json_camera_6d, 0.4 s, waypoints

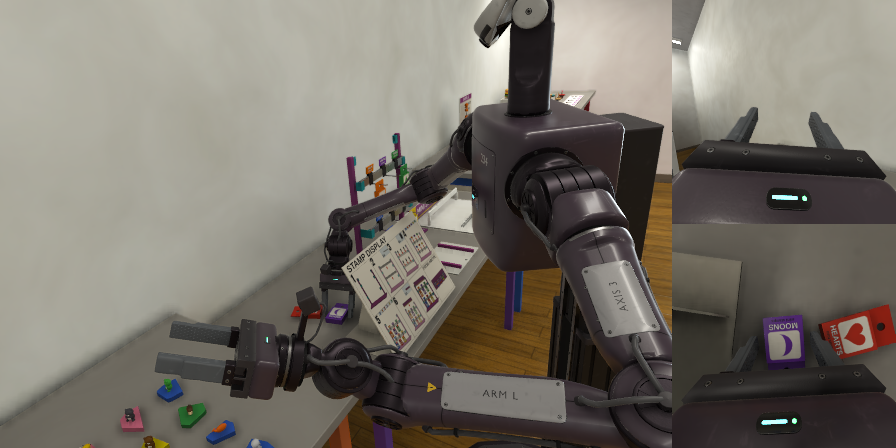R 6 273 1384, -3 100 5, -92 -4 38, 74. L -192 145 533, -96 -20 -20, -16 -20 97, 74. Base. Camera 800, -11 -91 -39
{"right": {"position": [0.006, 0.273, 1.384], "rotation": [-0.381, 0.035, -0.924, -0.924, -0.044, 0.379], "gripper": 0.074}, "left": {"position": [-0.192, 0.145, 0.533], "rotation": [0.232, -0.959, -0.161, -0.164, -0.201, 0.966], "gripper": 0.074}, "base": [0.000, 0.000, 0.000]}

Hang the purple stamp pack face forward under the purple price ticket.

{"right": {"position": [0.005, 0.273, 1.384], "rotation": [-0.373, 0.036, -0.927, -0.927, -0.047, 0.371], "gripper": 0.051}, "left": {"position": [-0.193, 0.145, 0.533], "rotation": [0.233, -0.959, -0.160, -0.164, -0.201, 0.966], "gripper": 0.074}, "base": [0.000, 0.000, 0.000]}
